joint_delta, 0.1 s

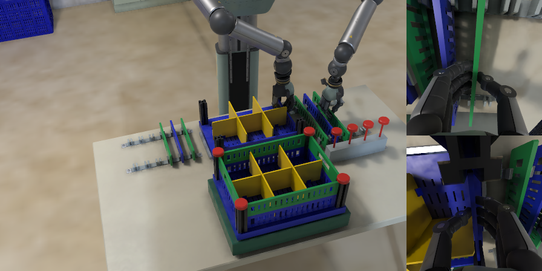R joints 83 -10 -120 81 -56 -2 85, 415 124 85, -1 8 -100, -14 99 8, 2, tips 0 -11 145, 23 8 147, 0 9 146, -23 9 146. L joints 79 54 -117 99 -55 -12 51, 449 334 61, 0 0 -100, -15 99 0, 2, tips 0 11 144, 23 -9 146, 0 -9 146, -23 -9 146. Torso joints 876. Base. Camera 1978 -348 1314, -76 5 -65, 11 99 -6

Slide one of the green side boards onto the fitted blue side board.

R500500500501500499501498t500524487i500484492m500485492r500485493 L501500500501498499501498t500472482i500516493m500516492r500515493 B500500500
